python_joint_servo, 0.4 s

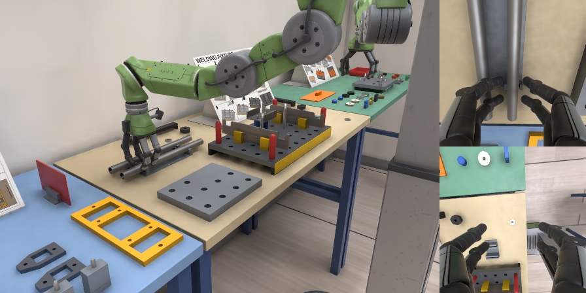R joints 66 -18 89 35 129 136 -114, 254 -584 1050, 0 0 -100, -100 6 0, 87, tips 18 -52 147, 18 52 147, -18 52 147, -18 -52 147. L joints 13 7 42 43 37 -112 24, 547 303 899, 0 0 -100, -100 0 0, 31, tips 18 24 147, 18 -24 146, -18 -24 146, -18 23 146. Torso joints 840. Base. Camera -209 883 1322, 58 -72 -38, -78 -63 -1
right.servo_j([1.151, -0.306, 1.557, 0.616, 2.247, 2.379, -1.990])
right.gripper.move(0.087)
right.move_thumb(0.018, -0.052, 0.147)
right.move_index(0.018, 0.052, 0.147)
right.move_middle(-0.018, 0.052, 0.147)
right.move_ring(-0.018, -0.052, 0.147)
left.servo_j([0.226, 0.124, 0.730, 0.754, 0.645, -1.962, 0.411])
left.gripper.move(0.031)
left.move_thumb(0.018, 0.024, 0.147)
left.move_index(0.018, -0.024, 0.146)
left.move_middle(-0.018, -0.024, 0.146)
left.move_ring(-0.018, 0.023, 0.146)
torso.move(0.840)
base.move(0.000, 0.000, 0.000)

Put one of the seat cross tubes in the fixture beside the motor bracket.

right.gripper.move(0.088)
right.move_middle(-0.018, 0.053, 0.147)
left.servo_j([0.227, 0.134, 0.698, 0.748, 0.621, -1.917, 0.387])
left.gripper.move(0.032)
left.move_thumb(0.018, 0.024, 0.146)
left.move_index(0.018, -0.024, 0.147)
left.move_middle(-0.018, -0.024, 0.147)
left.move_ring(-0.018, 0.024, 0.147)
